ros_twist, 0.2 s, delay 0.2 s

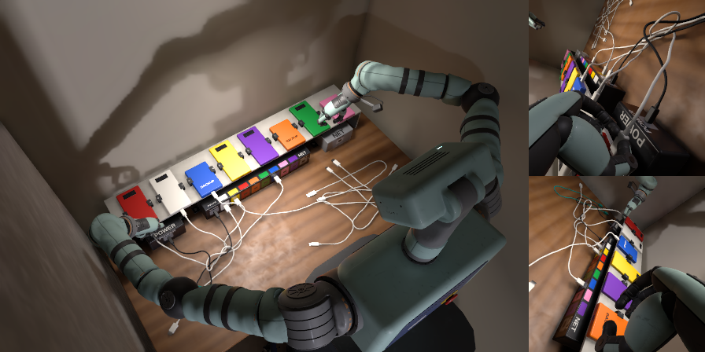R 497 -224 1044, 9 -3 -100, 26 97 0, 10, tips 15 24 90, 14 55 91, 5 37 63. L 546 386 896, 25 -5 -97, 9 100 -3, 3, tips 16 -28 91, 15 -49 91, 6 -38 52. Base. Camera -85 446 2074, 44 -32 -84, -56 -83 2

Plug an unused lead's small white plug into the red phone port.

right_twist: {linear: {x: 0.002, y: 0.000, z: -0.001}, angular: {x: 0.00, y: 0.00, z: 0.00}}
right_gripper: {position: 0.010}
right_thumb: {thumb_x: 0.000, thumb_y: 0.000, thumb_z: 0.000}
right_index: {index_x: 0.000, index_y: 0.000, index_z: 0.000}
right_middle: {middle_x: 0.000, middle_y: 0.000, middle_z: 0.000}
left_twist: {linear: {x: 0.005, y: -0.006, z: -0.004}, angular: {x: -0.03, y: 0.00, z: -0.11}}
left_gripper: {position: 0.000}
left_thumb: {thumb_x: 0.000, thumb_y: 0.000, thumb_z: 0.000}
left_index: {index_x: 0.000, index_y: 0.000, index_z: 0.000}
left_middle: {middle_x: 0.000, middle_y: 0.000, middle_z: 0.000}
cmd_vel: {linear: {x: 0.000, y: 0.000}, angular: {z: 0.00}}
